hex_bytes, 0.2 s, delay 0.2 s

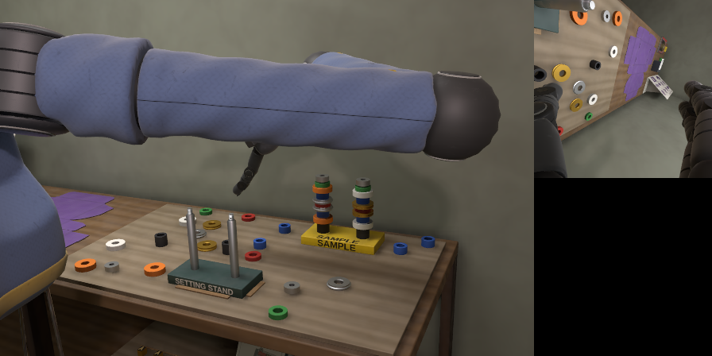R -133 330 1287, -78 53 34, -54 -84 8, 152, tips 0 -92 177, 15 90 178, -15 90 178. Base. Camera 612, -1 29 96, 100 5 0

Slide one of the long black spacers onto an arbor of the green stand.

7C48E792F864892856000800800800800800800800800800800800800
